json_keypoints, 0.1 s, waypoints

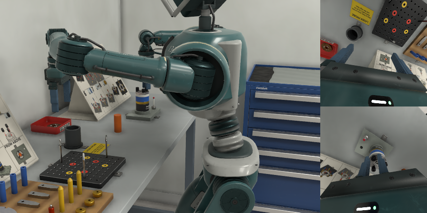R 272 -472 133, 0 -1 -100, -54 84 -1, 22. L 483 21 188, 0 0 -100, 0 100 0, 110. Base. Camera 28 1324 570, 10 -95 -28, -99 -10 1
{"right": {"points": [272.2, -470.9, 253.5, 283.7, -489.7, 133.6, 260.6, -454.1, 133.3]}, "left": {"points": [483.0, 21.2, 307.6, 482.9, 86.2, 187.6, 483.2, -43.8, 187.6]}, "base": [0.0, 0.0, 0.000]}

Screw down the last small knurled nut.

{"right": {"points": [272.6, -472.1, 254.2, 289.2, -485.0, 134.2, 254.9, -460.0, 134.2]}, "base": [0.8, 0.5, 0.000]}
